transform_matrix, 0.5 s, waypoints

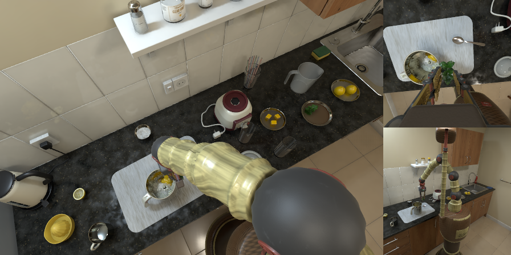R 438 287 222, 0 -1 -100, 18 -98 1, 33. Base. Camera 226 237 1062, 42 -5 -90, -23 -97 -5
matrix: 0.984 0.180 0.001 0.438 0.180 -0.984 -0.015 0.287 -0.002 0.015 -1.000 0.222; gripper: 0.033
base: 0.000 0.000 0.000

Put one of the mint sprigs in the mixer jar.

matrix: 0.972 0.235 -0.006 0.424 0.235 -0.972 -0.002 0.370 -0.006 0.000 -1.000 0.208; gripper: 0.032
